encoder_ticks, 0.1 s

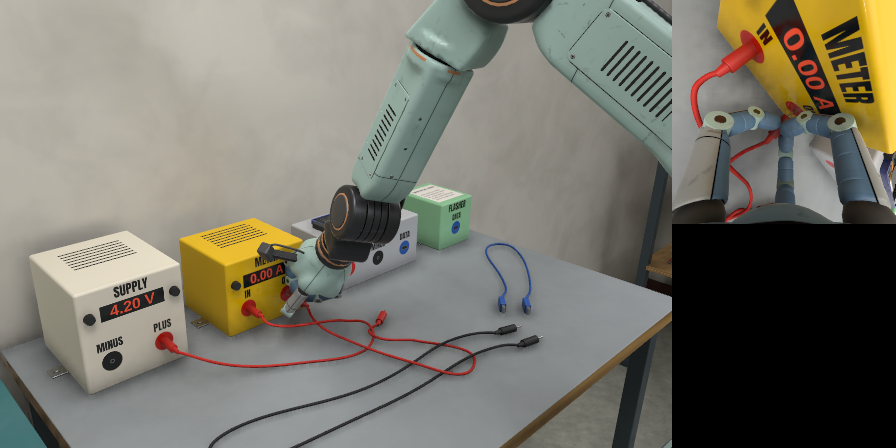R joints -10 40 108 33 -18 37, 611 80 39, 65 -4 -76, 33 -88 33, 4, tips 0 -13 134, 3 2 127, -10 9 134. Torso joints 276. Base. Camera -104 636 514, 69 -62 -36, -67 -74 0
1929,2501,3272,2427,1841,2473,4,0,-13,134,3,2,127,-10,9,134,276,0,0,2048

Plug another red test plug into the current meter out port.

1928,2498,3275,2442,1849,2458,0,0,-6,129,6,2,130,-2,1,126,276,0,0,2048
